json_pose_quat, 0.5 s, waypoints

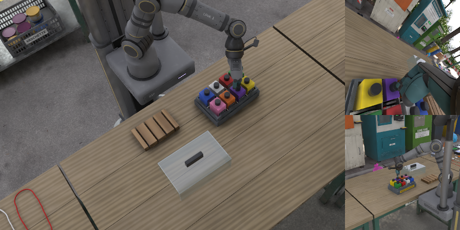R 424 200 112, 2 0 -100, 76 -65 1, 0, tips 18 37 67, 15 39 104, 5 37 63. Base. Camera 1025 -375 1285, -47 23 -85, 57 81 -10
{"arm": {"position": [0.424, 0.200, 0.112], "rotation": [0.003, 0.907, 0.420, 0.011], "gripper": 0.000, "thumb": [0.018, 0.037, 0.067], "index": [0.015, 0.039, 0.104], "middle": [0.005, 0.037, 0.063]}, "base": [0.000, 0.000, 0.000]}

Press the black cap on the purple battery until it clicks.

{"arm": {"position": [0.423, 0.162, 0.129], "rotation": [-0.002, 0.908, 0.418, 0.000], "index": [0.014, 0.042, 0.105]}}
